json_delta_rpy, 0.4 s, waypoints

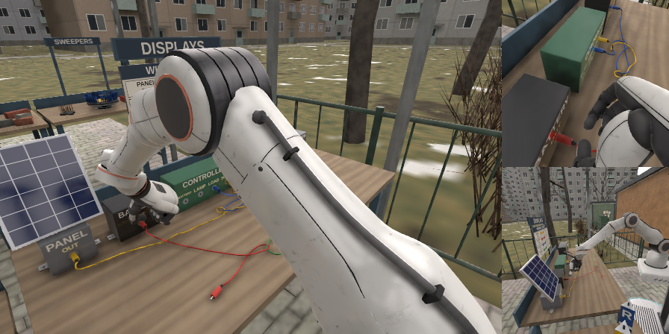R 776 290 76, 27 37 -89, 44 -87 -23, 8, tips 23 45 154, 25 87 156, 9 62 95, -14 60 82, -32 59 74. Base. Camera 32 186 594, 85 -27 -44, -31 -95 -1

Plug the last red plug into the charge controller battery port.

{"arm": {"position": {"x": -61.8, "y": -47.9, "z": 30.0}, "rotation": {"roll": 5.3, "pitch": 3.8, "yaw": 24.9}, "grip": 0.07, "thumb": {"thumb_x": 0.7, "thumb_y": -0.5, "thumb_z": 1.0}, "index": {"index_x": 0.0, "index_y": 0.5, "index_z": 0.0}, "middle": {"middle_x": 0.1, "middle_y": -1.0, "middle_z": 10.3}, "ring": {"ring_x": 0.1, "ring_y": -3.8, "ring_z": 9.7}, "little": {"little_x": 1.6, "little_y": -2.7, "little_z": 8.9}}, "base": {"forward": -0.1, "left": -0.1, "turn_left": 0.0}}
